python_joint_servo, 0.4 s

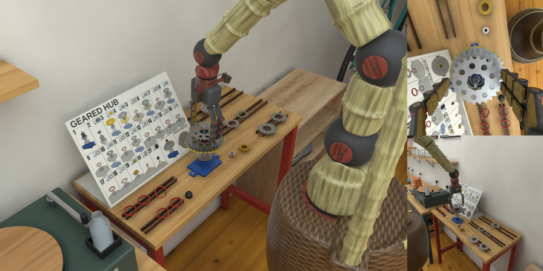R joints 16 -5 40 103 -1 37 -78, 481 -132 164, 6 -3 -100, -89 44 -7, 98. Torso joints 213. Base. Camera 55 821 919, 33 -73 -60, -91 -41 -1
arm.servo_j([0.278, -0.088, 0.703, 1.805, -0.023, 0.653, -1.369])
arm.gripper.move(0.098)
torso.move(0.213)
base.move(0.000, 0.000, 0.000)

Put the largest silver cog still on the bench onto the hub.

arm.servo_j([0.275, -0.089, 0.712, 1.811, -0.035, 0.634, -1.357])
arm.gripper.move(0.086)
